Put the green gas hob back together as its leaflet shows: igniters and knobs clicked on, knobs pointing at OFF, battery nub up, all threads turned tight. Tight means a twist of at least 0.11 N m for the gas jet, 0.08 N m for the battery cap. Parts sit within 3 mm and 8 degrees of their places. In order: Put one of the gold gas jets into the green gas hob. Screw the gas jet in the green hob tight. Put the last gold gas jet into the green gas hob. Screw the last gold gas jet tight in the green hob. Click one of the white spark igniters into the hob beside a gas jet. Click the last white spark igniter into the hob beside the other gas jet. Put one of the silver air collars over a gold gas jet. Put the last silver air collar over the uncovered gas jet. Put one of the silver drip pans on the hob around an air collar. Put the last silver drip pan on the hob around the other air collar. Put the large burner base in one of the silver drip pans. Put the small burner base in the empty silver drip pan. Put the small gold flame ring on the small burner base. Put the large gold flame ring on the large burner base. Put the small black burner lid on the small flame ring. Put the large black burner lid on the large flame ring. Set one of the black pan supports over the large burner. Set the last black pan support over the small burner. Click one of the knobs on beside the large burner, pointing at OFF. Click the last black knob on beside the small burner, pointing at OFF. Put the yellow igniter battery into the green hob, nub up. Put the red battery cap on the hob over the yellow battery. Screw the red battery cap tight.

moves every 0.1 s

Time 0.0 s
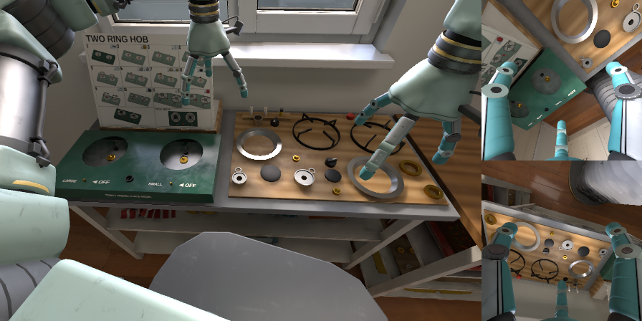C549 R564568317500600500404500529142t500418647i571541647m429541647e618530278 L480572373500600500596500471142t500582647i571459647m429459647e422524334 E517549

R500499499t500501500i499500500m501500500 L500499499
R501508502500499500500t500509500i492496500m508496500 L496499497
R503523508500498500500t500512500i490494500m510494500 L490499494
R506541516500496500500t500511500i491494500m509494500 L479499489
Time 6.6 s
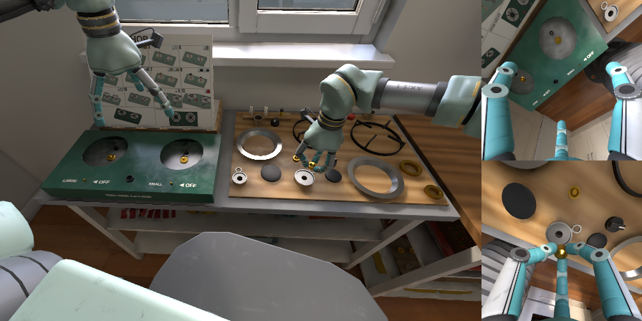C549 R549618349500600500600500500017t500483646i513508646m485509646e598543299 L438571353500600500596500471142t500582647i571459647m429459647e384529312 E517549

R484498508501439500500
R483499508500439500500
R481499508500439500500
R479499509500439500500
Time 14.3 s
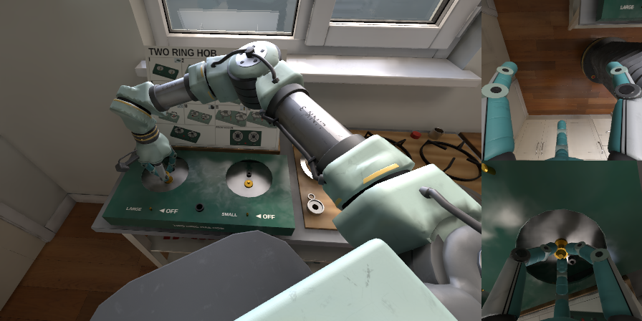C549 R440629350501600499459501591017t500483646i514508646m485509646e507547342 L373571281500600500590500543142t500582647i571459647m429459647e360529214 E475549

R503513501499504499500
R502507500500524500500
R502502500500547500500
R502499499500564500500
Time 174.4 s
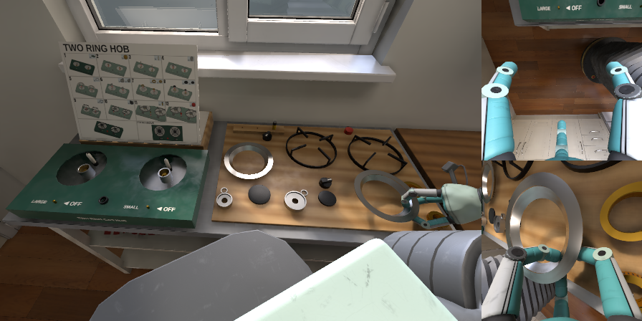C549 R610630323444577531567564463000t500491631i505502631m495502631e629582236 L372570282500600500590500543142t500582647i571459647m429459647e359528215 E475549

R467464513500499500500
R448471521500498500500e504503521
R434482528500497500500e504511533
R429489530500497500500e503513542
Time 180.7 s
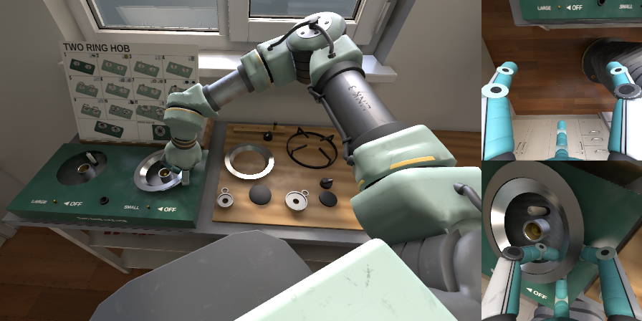C549 R455626347479598505596522480005t500486631i508504631m492504631e531538348 L372570281500600500590500543142t500582647i571459647m429459647e360528214 E475549

R505498499497500490500t500478502i522513501m481512501
R505499499498500493500t500482502i518511501m484510501
R505499499499500495500t500493502i509506501
R506499498t500501501
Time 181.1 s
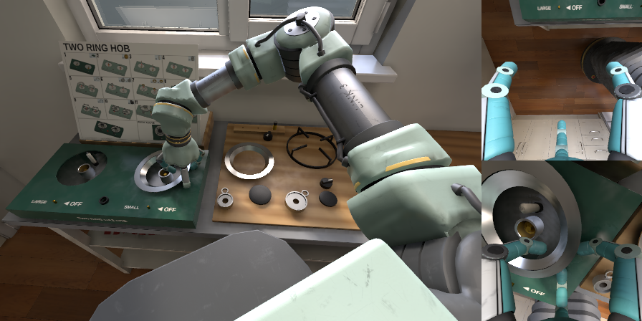C549 R456626346489599502597511480047t500467633i528516632m474515632e526537347 L373570281500600500590500543142t500582647i571459647m429459647e360528214 E475549

R505498498t500502499
R505498499i499499500
R504497499
R503493499
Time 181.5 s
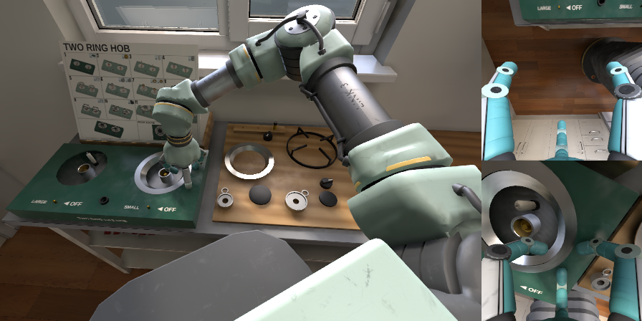C549 R458626346490600502597510480046t500469633i527516632m473515632e527536347 L373570281500600500590500543142t500582647i571459647m429459647e360528214 E475549

R502489499
R502482499
R502479499
R501482499
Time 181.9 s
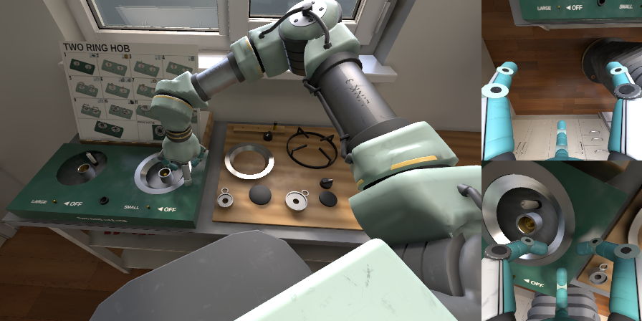C549 R458621346490600502597510480046t500469632i527515632m473515632e528533347 L373570281500600500590500543142t500582647i571459647m429459647e360528214 E475549

hold
hold
hold
R513492504t500503500i497498500m503498500
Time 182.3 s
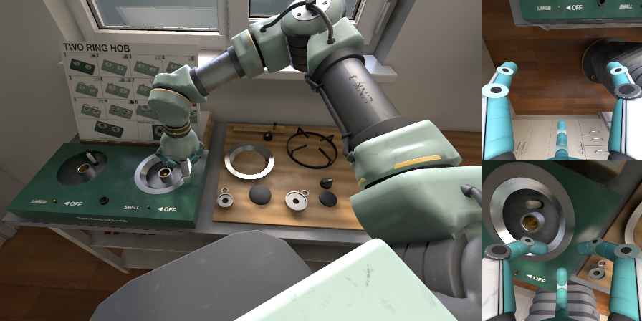C549 R458618346490600502597510480046t500469632i527515632m473515632e528531347 L372570281500600500590500543142t500582647i571459647m429459647e360528214 E475549

R527485508t500504500
R548483515
R563488518t500502500i499500500
R573494522500499500500t500505498i495498498m505497498
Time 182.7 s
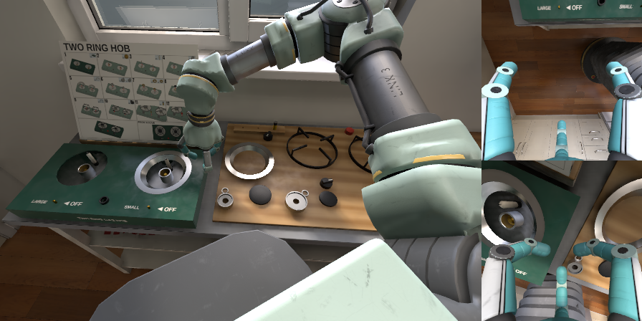C549 R475614351490599502597510480038t500473632i524514632m476514632e543528347 L373570281500600500590500543142t500582647i571459647m429459647e360528214 E475549

R574497522t500501500i499500500m501500500
R574499522500499500500i500500501
R574501522500499500500t500498501m498501501
R573506522e563516486
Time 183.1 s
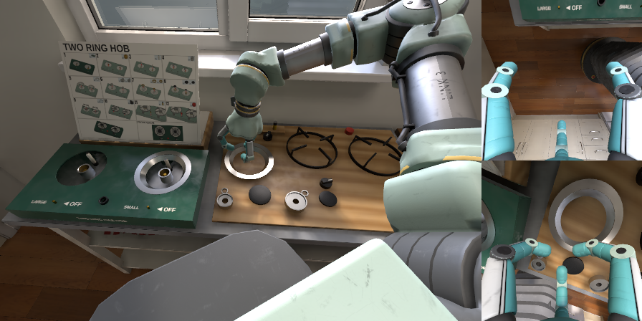C549 R501614360489599502598511481037t500474632i523513633m477513632e568529344 L372570281500600500590500543142t500582647i571459647m429459647e360528214 E475549

R571514521500499499500e559525485
R561524518500499499500e548531487
R548533514
R530535509
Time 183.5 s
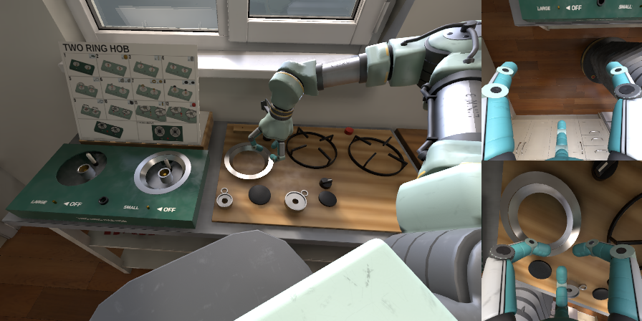C549 R521623366490599502598510482037t500473633i523513633m477513632e587538339 L372570281500600500590500543142t500582647i571459647m429459647e359528214 E475549

R516532504
R506520501
hold
hold
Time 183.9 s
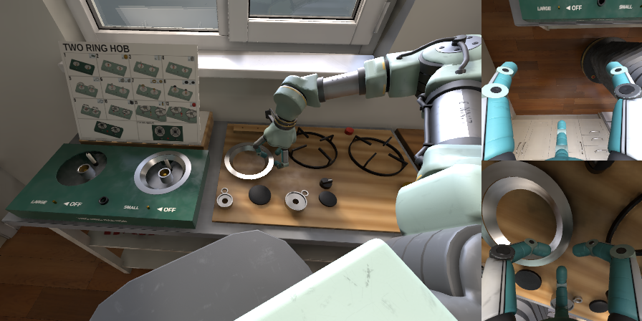C549 R524631367490600502598510482037t500473633i523513633m477513632e589543339 L372570281500600500590500543142t500582647i571459647m429459647e360528214 E475549

hold
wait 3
R499499499
hold
hold
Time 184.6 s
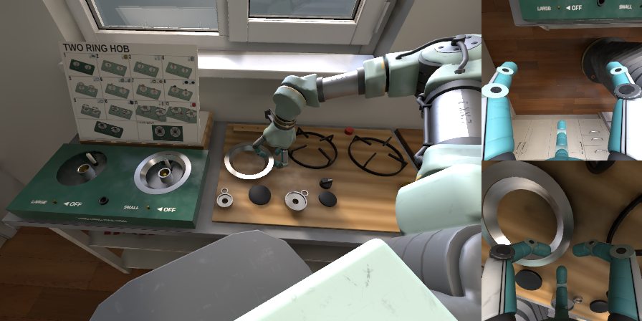C549 R524631367490600502598510482037t500473633i523513633m477513632e589543339 L372570281500600500590500543142t500582647i571459647m429459647e360528214 E475549

hold
R500508499
R500517499
R500523499
R500521500
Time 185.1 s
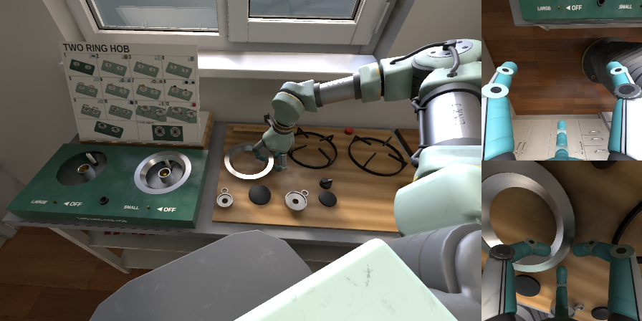C549 R523636367490600502598510482037t500473633i523513633m477513632e587546340 L372570281500600500590500543142t500582647i571459647m429459647e360528214 E475549

R501513500
R501505499
hold
hold
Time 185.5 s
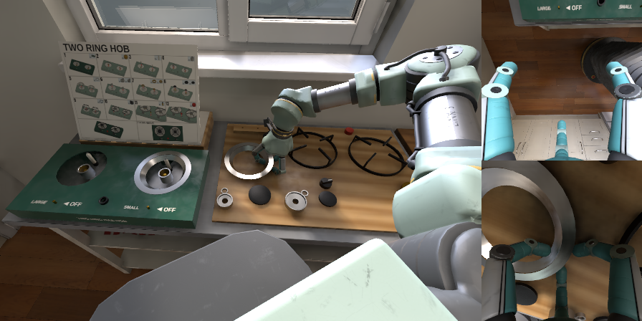C549 R524639367490600502598510483037t500473633i523513632m477513632e587548341 L372570281500600500590500543142t500582647i571459647m429459647e360528214 E475549

Ri501501501m500501501
Rt500505500i497498501m503499501
Rt500506500i496498500m504498500
Rm504498500
R500501499499500501500t500500501i495498500m504498500
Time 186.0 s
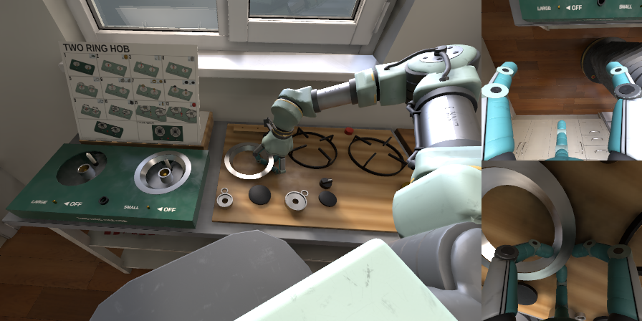C549 R523639367490600502598510483029t500478632i520511632m480512632e587548341 L372570282500600500590500543142t500582647i571459647m429459647e360528214 E475549

Rt500498500i496498500m504498500
R501500499i496498500m501499500
R501500499t500507496i491495495m509495495
Rt500515491i482490486m518490486
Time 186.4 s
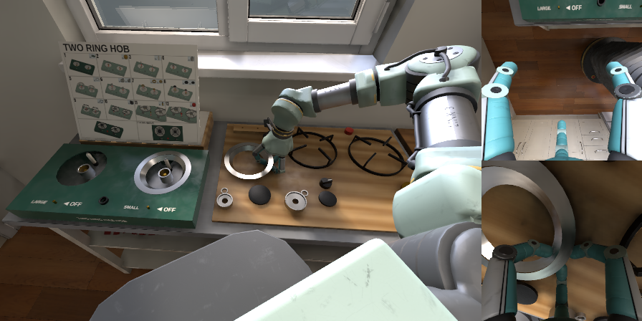C549 R523639367490599501598510482024t500477632i515509632m483510632e587548341 L372570282500600500590500543142t500582647i571459647m429459647e360528214 E475549

Rt500519488i479487481m522487481
Rt500511495i488492490m513492490
Rt500510497i489493494m511493493
Rt500511497i488493493m512493493
Rt500512495i486491490m514491489
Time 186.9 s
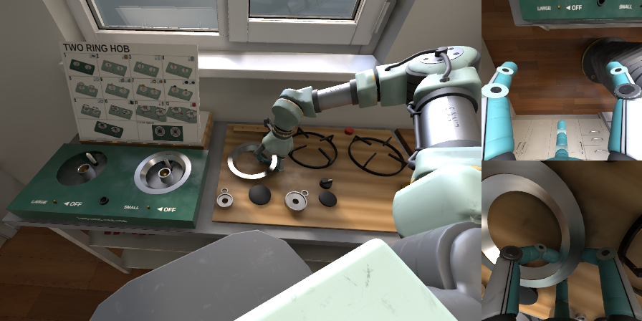C549 R523639367489599501598511482003t500488627i506504627m493505627e587548341 L372570281500600500590500543142t500582647i571459647m429459647e360528214 E475549

R501500499501500502500t500513494i485490487m516490486
R502500499501500506500t500514493i484489485m517489484
R502500499502500508500i483489484m518489483
R502499499502499509500i483489483m518490482
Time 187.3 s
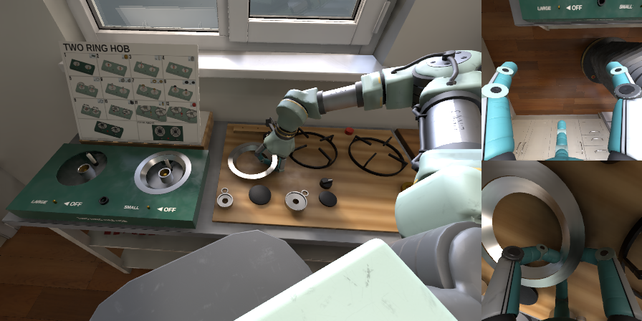C549 R523639367483598503597517483001t500489628i506504628m494504628e591549339 L372570281500600500590500543142t500582647i571459647m429459647e360528214 E475549

R501499499502500508500
R501498499501500507500t500513492
R501498499501500505500t500515492i481489482m520490481
Ri481489481
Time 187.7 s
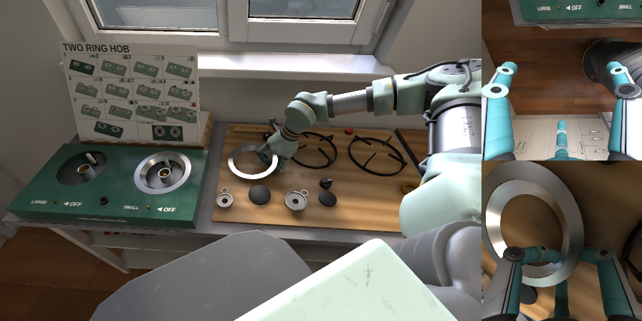C549 R523639367474596504595527483000t500490629i506503628m494503629e596551336 L372570281500600500590500543142t500582647i571459647m429459647e360528214 E475549

R500499499t500515491i480489481m520489480
Ri480489480m521489479
hold
Rm521489478
Ri480488479
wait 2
Ri479489479
R500500499
hold
Ri479489478m521490477
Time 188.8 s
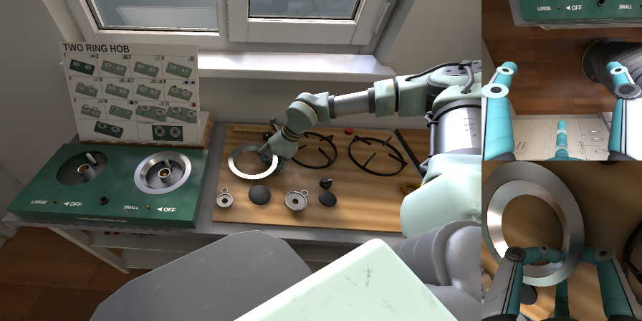C549 R523639367473596505595528483000t500491629i506504629m494504629e596552336 L372570282500600500590500543142t500582647i571459647m429459647e360528214 E475549

hold
Rm522490477
hold
R501499499500500502500t500514491
R501498499501500506500
R501496499502500510500
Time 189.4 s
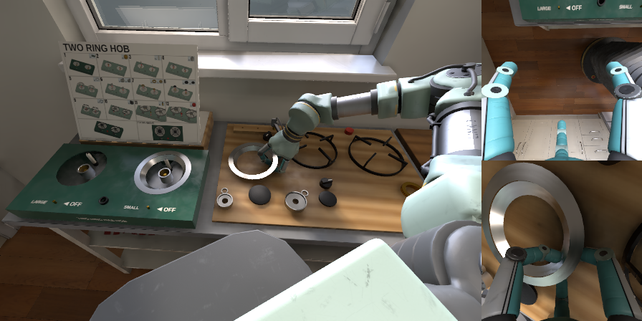C549 R523639367468595505593532484000t500491630i506504629m494504629e598552335 L372570282500600500590500543142t500582647i571459647m429459647e360528214 E475549

R501494499502500513500
R501492499503500513500t500515490i480488480m521488480
R501492499502500514500t500516488
R501491499503500514500i479487479m521488479
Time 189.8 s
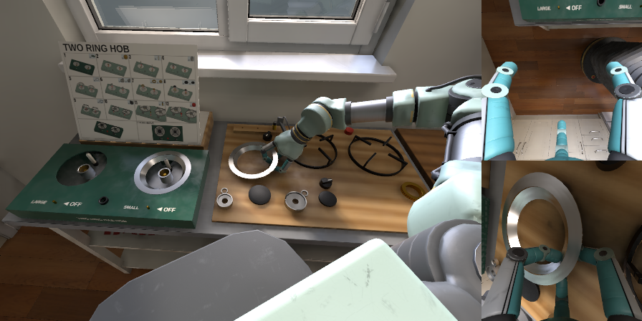C549 R523637367453588508587547485000t500492630i505504630m494503630e604555329 L372570281500600500590500543142t500582647i571459647m429459647e359528214 E475549

R501490499502500514500t500516487
R501488499503500513500
R500487499502500514500
R500489499502500511500
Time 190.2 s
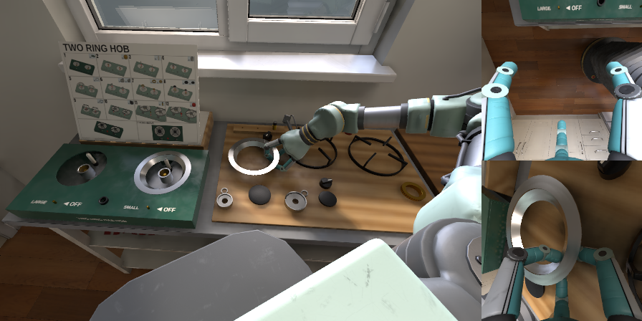C549 R522633367439579510578562486000t500492631i505503630m494503630e610557324 L372570282500600500590500543142t500582647i571459647m429459647e359528214 E475549

hold
R500496499501500503500
hold
hold
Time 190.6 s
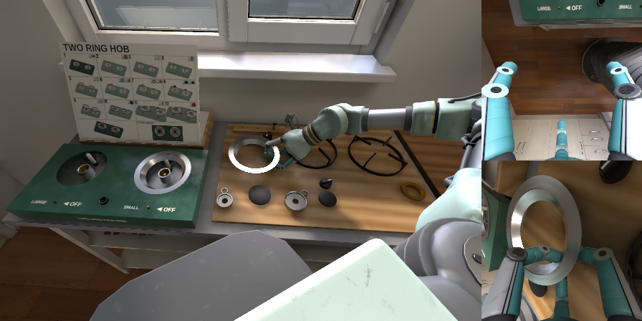C549 R522632367436576511575565487000t500492631i505503630m494503630e612558322 L372570282500600500590500543142t500582647i571459647m429459647e359528214 E475549

hold
hold
R495483497
R485468495
R463462490500500499500e486486516
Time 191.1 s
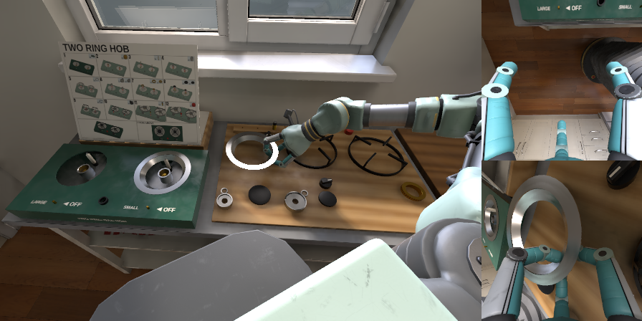C549 R519625366436576511575565487000t500492631i505503630m494503630e612556322 L372570282500600500590500543142t500582647i571459647m429459647e359528214 E475549

R442471484e468486530
R427482480e453488541
R422490479500501499500
R421495479499501499500
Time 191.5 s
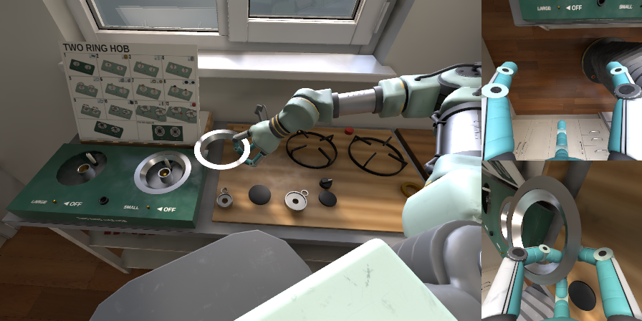C549 R494619360438577511576563486000t500492631i505503630m494503630e599552334 L372570282500600500590500543142t500582647i571459647m429459647e360528214 E475549

R420497479499501499500
R421498478499501499500
R422498478e422504529
R427498479e424503522
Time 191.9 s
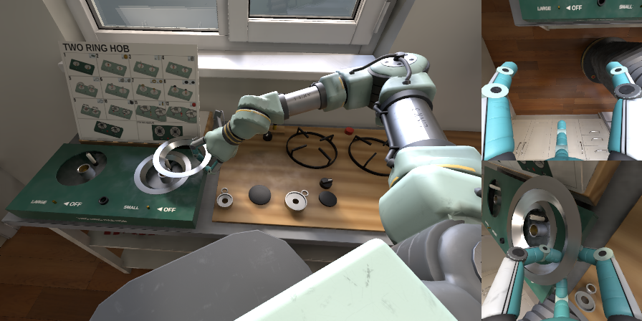C549 R466619352439579510577562485000t500492631i505503630m494503630e573553347 L372570281500600500590500543142t500582647i571459647m429459647e360528214 E475549

R434498482500501500500
R447498485
R460498489
R477498493
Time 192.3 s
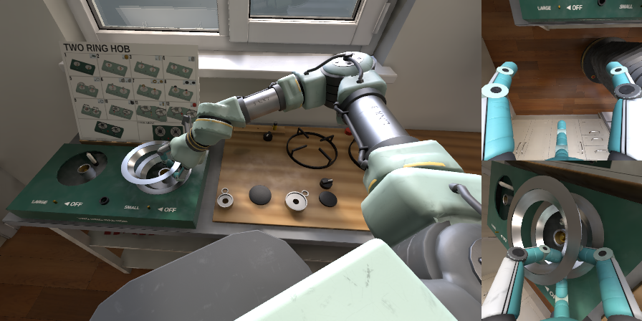C549 R447619347440579511577561484000t500492631i505503630m494503630e552554351 L372570281500600500590500543142t500582647i571459647m429459647e360528214 E475549

hold
hold
hold
hold
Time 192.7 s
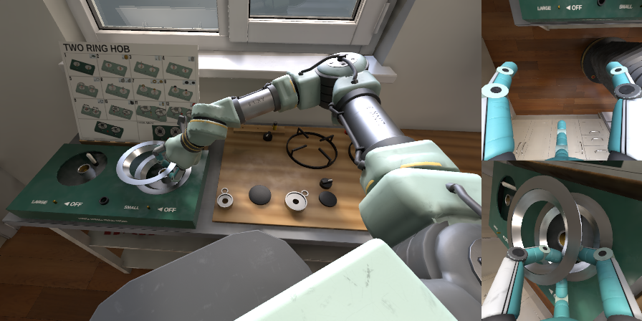C549 R445619347439579511577562484000t500492631i505503630m494503630e549555351 L372570281500600500590500543142t500582647i571459647m429459647e360528214 E475549

hold
hold
R502499500
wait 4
B503506500
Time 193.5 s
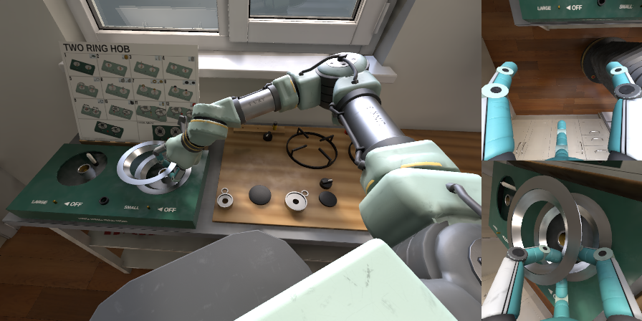C549 R446619347439579511577562484000t500492631i505503630m494503630e549555351 L372570281500600500590500543142t500582647i571459647m429459647e360528214 E475549

B510517500
B517530500
B523540500
B528549500
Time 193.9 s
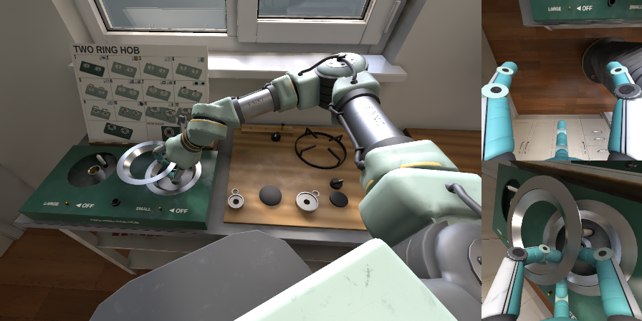C549 R444619348439578511577562484000t500492631i505503630m494503630e546555351 L371570282500600500590500543142t500582647i571459647m429459647e358528214 E475549

B531554500
B532556500
R503497499 B531555500
B529551500
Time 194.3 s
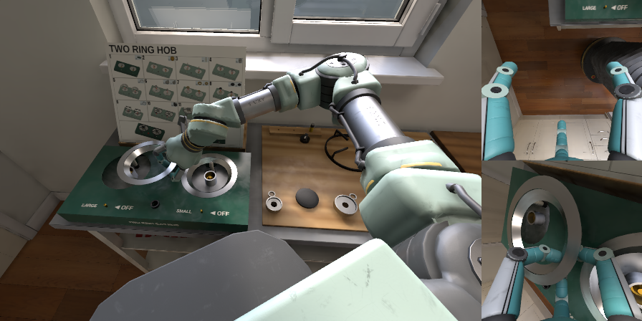C549 R446619347439579511577561484000t500492631i505503630m494503630e550555351 L372571281500600500590500543142t500582647i571459647m429459647e360528214 E475549

B525544500
B520535500
B513524500
B506511500
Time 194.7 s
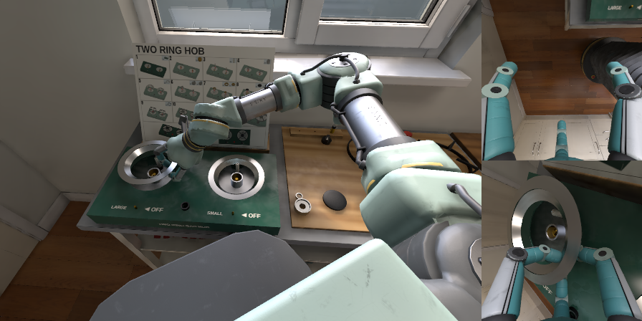C549 R447619347440579511577561484000t500492631i505503630m494503630e552555351 L374571281501600500590499543142t500582647i571459647m429459647e362528214 E475549

hold
hold
hold
hold
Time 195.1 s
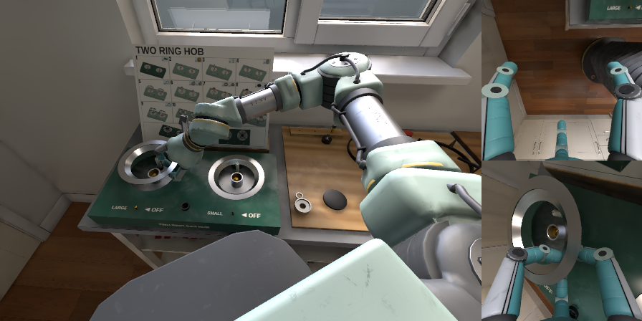C549 R446619348439578511577562484000t500492631i505503630m494503630e548555351 L373570281500600500590500543142t500582647i571459647m429459647e359528214 E475549

hold
hold
hold
hold
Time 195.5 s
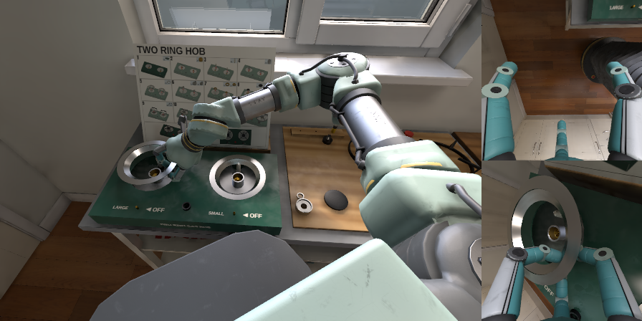C549 R446619347439579511577561484000t500492631i505503630m494503630e549555351 L372571281500600500590500543142t500582647i571459647m429459647e360528214 E475549

hold
hold
hold
hold
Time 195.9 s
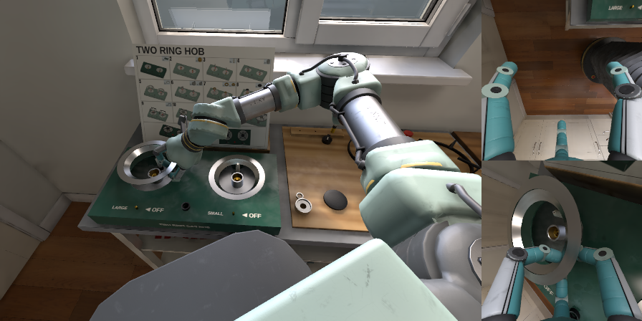C549 R446619347439579511577562484000t500492631i505503630m494503630e549555351 L372570281500600500590500543142t500582647i571459647m429459647e360528214 E475549

hold
hold
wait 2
R501504499
R500509499501500501500
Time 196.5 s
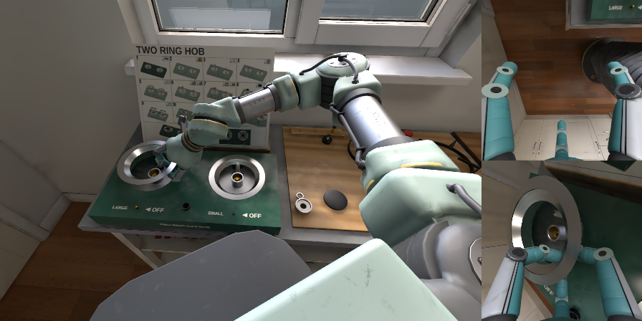C549 R446619347439579511577562484000t500492631i505503630m494503630e549555351 L372570281500600500590500543142t500582647i571459647m429459647e360528214 E475549

R500512499
R501509500
R501505500500500499500
R502503500500501496500
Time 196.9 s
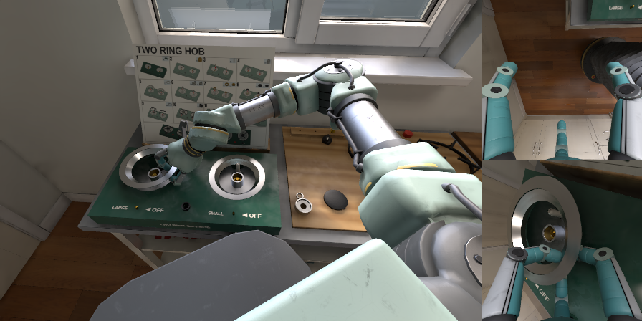C549 R445623347439579511577562485000t500492631i505503630m494503630e549558351 L372570281500600500590500543142t500582647i571459647m429459647e360528214 E475549

R501502499499501493500
R501502499498500490500
R500501499498500488500
R501501500498500488500
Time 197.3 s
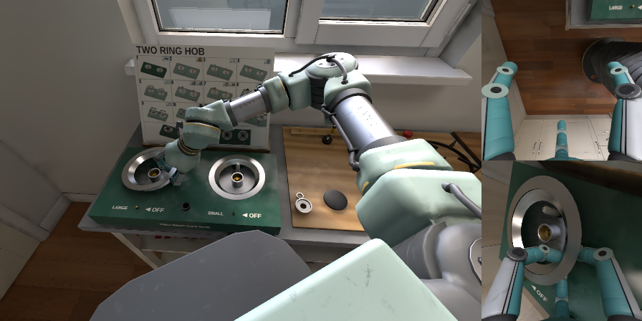C549 R446625347448585510583553483000t500492631i505503630m494503630e543554351 L372570281500600500590500543142t500582647i571459647m429459647e360528214 E475549

R501499499499500492500
R502499499499500496500
hold
hold
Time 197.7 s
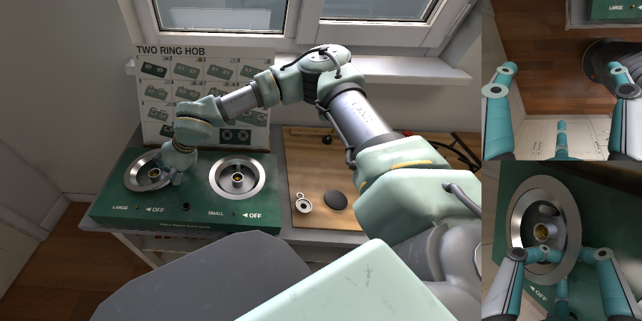C549 R446625347455589509587546483000t500492631i505503630m494503630e539551351 L372570281500600500590500543142t500582647i571459647m429459647e360528214 E475549

hold
R501500500499500496500t500512490i484490484m517490484
R500501500498500491500t500504497i494496495m506496495
R500501500497500486500t500499500i501500500m499500500
